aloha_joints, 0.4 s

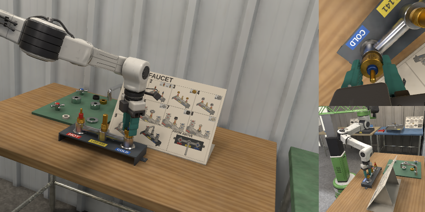R joints 124 88 -109 99 85 -72 -152, 399 -545 104, 0 0 -100, 79 61 1, 36. Torso joints 509. Base. Camera -639 -658 606, 94 2 -35, 7 -99 14
[2.161, 1.534, -1.897, 1.727, 1.485, -1.252, -2.646, 0.38, 0.509, 0.000, 0.000, 0.000]

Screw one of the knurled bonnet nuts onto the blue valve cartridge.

[2.160, 1.525, -1.897, 1.723, 1.474, -1.254, -2.544, 0.28, 0.509, 0.000, 0.000, 0.000]
